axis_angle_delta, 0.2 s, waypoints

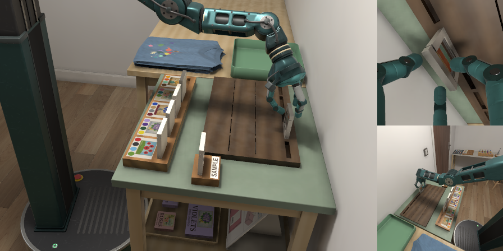R 706 -215 102, 27 -4 -96, -34 93 -14, 46, tips 0 -35 153, 21 12 152, -30 18 153. Base. Camera 376 -1119 649, 4 83 -56, 100 -2 3

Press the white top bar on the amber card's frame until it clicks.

position: -0.3 0.1 0.4; rotation: -0.08 -1.00 0.01 1.0; gripper: 4.6; thumb: 0.0 -0.1 0.0; index: 0.0 0.0 0.0; middle: 0.0 0.0 0.0
base: 0.0 0.0 0.0
